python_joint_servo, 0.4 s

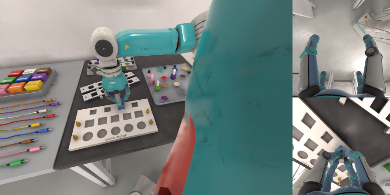R joints 19 41 -37 105 -135 93 -2, 362 -286 51, -2 0 -100, -71 -70 2, 9, tips 0 -10 123, 10 0 123, 0 12 123, -12 0 123. L joints 92 99 -61 105 -64 111 -57, 349 442 527, 0 0 -100, 0 -100 0, 126, tips 0 73 123, 73 0 123, 0 -73 123, -73 0 123. Torso joints 500. Base. Head -60 45. Camera 117 -70 376, 35 -61 -71, -87 -50 0
right.servo_j([0.327, 0.722, -0.644, 1.836, -2.360, 1.629, -0.029])
right.gripper.move(0.009)
right.move_thumb(0.000, -0.010, 0.123)
right.move_index(0.010, 0.000, 0.123)
right.move_middle(0.000, 0.012, 0.123)
right.move_ring(-0.012, 0.000, 0.123)
left.servo_j([1.611, 1.727, -1.059, 1.827, -1.124, 1.944, -0.997])
left.gripper.move(0.126)
left.move_thumb(0.000, 0.073, 0.123)
left.move_index(0.073, 0.000, 0.123)
left.move_middle(0.000, -0.073, 0.123)
left.move_ring(-0.073, 0.000, 0.123)
torso.move(0.500)
base.move(0.000, 0.000, 0.000)
head.move(-1.047, 0.784)

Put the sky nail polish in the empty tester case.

right.gripper.move(0.007)
right.move_thumb(0.000, -0.011, 0.123)
right.move_index(0.011, 0.000, 0.123)
right.move_middle(0.000, 0.013, 0.123)
right.move_ring(-0.013, 0.000, 0.123)
